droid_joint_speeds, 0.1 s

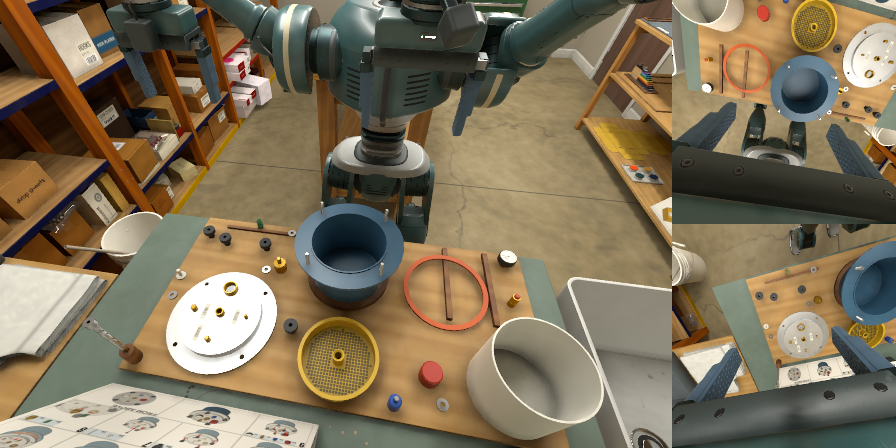R joints -5 125 29 108 -49 98 -149, 345 -336 439, 0 0 -100, 0 100 0, 110. L joints 135 18 -103 83 -48 97 -117, 414 47 461, 0 0 -100, 0 -100 0, 110. Torso joints 485. Base. Camera 809 22 676, -66 -13 -74, -19 98 -1

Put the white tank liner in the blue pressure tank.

[0.02, -0.01, 0.00, 0.01, 0.00, 0.01, 0.01, 0.00, 0.01, 0.01, 0.00, 0.02, 0.00, 0.00, 0.01, 0.00, 0.000, 0.085, -0.112, 0.06]
